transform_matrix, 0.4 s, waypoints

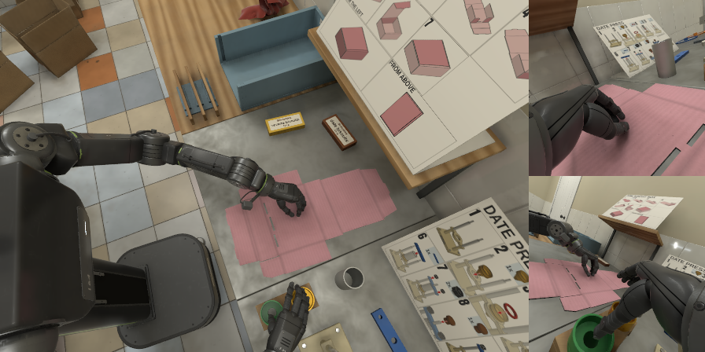R 485 -223 916, 20 55 -81, 72 48 50, 81, tips 13 -10 103, 18 89 104, 3 90 105, -11 90 102, -24 88 86. L 606 -10 838, 19 -48 -86, -90 26 -35, 6, tips 16 -29 104, 17 -47 106, 4 -47 105, -10 -49 103, -24 -49 92. Base. Camera 463 -209 1641, 11 39 -92, 95 -31 -2
right matrix: -0.665 0.719 0.200 0.485 0.685 0.482 0.546 -0.223 0.296 0.501 -0.813 0.916; gripper: 0.081; thumb: 0.013 -0.010 0.103; index: 0.018 0.089 0.104; middle: 0.003 0.090 0.105; ring: -0.011 0.090 0.102; little: -0.024 0.088 0.086
left matrix: -0.389 -0.901 0.191 0.606 -0.840 0.262 -0.475 -0.010 0.378 -0.345 -0.859 0.838; gripper: 0.006; thumb: 0.016 -0.029 0.104; index: 0.017 -0.047 0.106; middle: 0.004 -0.047 0.105; ring: -0.010 -0.049 0.103; little: -0.024 -0.049 0.092
base: 0.000 0.000 0.000

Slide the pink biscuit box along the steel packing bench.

right matrix: -0.665 0.720 0.200 0.486 0.685 0.482 0.546 -0.224 0.297 0.500 -0.814 0.916; middle: 0.003 0.089 0.105
left matrix: -0.388 -0.902 0.190 0.606 -0.841 0.261 -0.474 -0.011 0.378 -0.344 -0.859 0.834; gripper: 0.000; thumb: 0.012 -0.036 0.105; index: 0.017 -0.042 0.106; middle: 0.004 -0.042 0.105; ring: -0.010 -0.043 0.102; little: -0.024 -0.045 0.092
